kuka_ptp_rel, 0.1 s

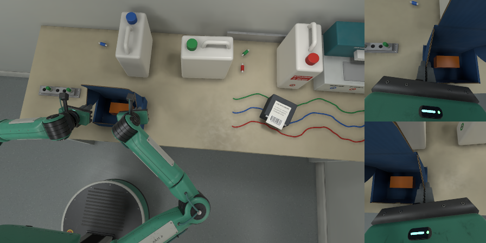R joints 77 54 -61 108 -114 86 37, 661 -287 979, 52 8 -85, 20 -98 3, 3. L joints 81 8 -70 94 -134 100 68, 649 -72 974, 58 -4 -81, -10 -99 -3, 3. Torso joints 521. Base. Camera 454 -518 1883, 20 4 -98, 13 -99 -2

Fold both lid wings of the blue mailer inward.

R: PTP_REL {A1 -0.84, A2 0.67, A3 -0.86, A4 2.49, A5 -3.49, A6 -1.32, A7 4.93}
R: GRIP(4.9)
L: PTP_REL {A1 0.72, A2 -0.43, A3 -2.76, A4 1.01, A5 -2.12, A6 -0.09, A7 5.13}
L: GRIP(4.5)
SET_torso({t1 1.5})
